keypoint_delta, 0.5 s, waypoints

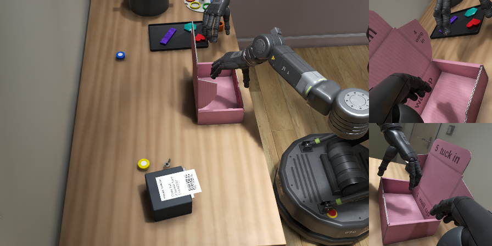R 135 909 1140, 9 90 -43, -55 -31 -77, 92, tips 15 -7 125, 21 100 125, 4 101 126, -12 101 121, -28 99 105. L 161 917 927, 0 100 1, 84 0 -54, 92, tips 15 7 124, 21 -100 125, 4 -100 125, -13 -100 122, -27 -98 106. Base. Camera 1836, 0 78 63, 100 0 0

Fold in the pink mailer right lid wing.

R499501523498498486507493494t500500500r500500500l500501499 L464589529494501501502500497t500500500m500500500r500500500l500498499 B500500500
